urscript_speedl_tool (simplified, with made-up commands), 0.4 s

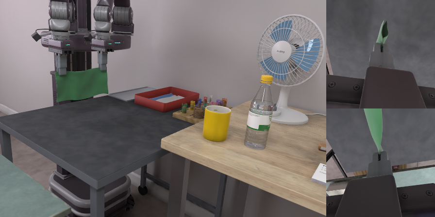R -382 212 1078, -1 100 0, 78 1 -63, 2. L -254 211 1229, 0 100 0, 77 0 -64, 2. Base. Camera 421, 2 30 95, 100 -7 0

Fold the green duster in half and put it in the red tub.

right: speedl(in_tool([0.113, 0.038, -0.002, 0.00, 0.00, 0.00]), a=5)
right: rq_move(254)
left: speedl(in_tool([0.114, 0.036, -0.003, 0.00, 0.00, 0.00]), a=5)
left: rq_move(255)
set_base([0.000, 0.000, 0.000])
